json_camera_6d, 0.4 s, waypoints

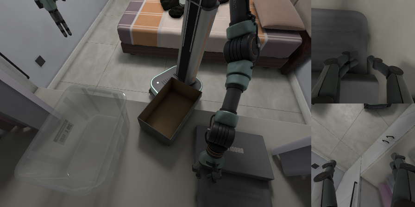R -488 -406 744, 3 51 86, 57 70 -43, 126, tips 0 -75 146, 12 74 147, -12 74 147. L 204 307 591, -7 86 50, -98 -15 13, 22, tips 0 20 145, 12 -19 147, -12 -19 147. Camera 731, -3 -51 -86
{"right": {"position": [-0.488, -0.406, 0.744], "rotation": [0.822, -0.504, 0.266, 0.569, 0.699, -0.433], "gripper": 0.126, "thumb": [0.000, -0.075, 0.146], "index": [0.012, 0.074, 0.147], "middle": [-0.012, 0.074, 0.147]}, "left": {"position": [0.204, 0.307, 0.591], "rotation": [-0.185, 0.478, -0.859, -0.980, -0.152, 0.126], "gripper": 0.022, "thumb": [0.000, 0.020, 0.145], "index": [0.012, -0.019, 0.147], "middle": [-0.012, -0.019, 0.147]}}

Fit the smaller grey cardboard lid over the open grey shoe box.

{"right": {"position": [-0.488, -0.406, 0.744], "rotation": [0.822, -0.503, 0.267, 0.569, 0.699, -0.434], "gripper": 0.126, "thumb": [0.000, -0.075, 0.146], "index": [0.012, 0.074, 0.147], "middle": [-0.012, 0.074, 0.147]}, "left": {"position": [0.203, 0.234, 0.647], "rotation": [-0.111, 0.539, -0.835, -0.994, -0.076, 0.083], "gripper": 0.022, "thumb": [0.000, 0.019, 0.145], "index": [0.012, -0.019, 0.147], "middle": [-0.012, -0.020, 0.147]}}
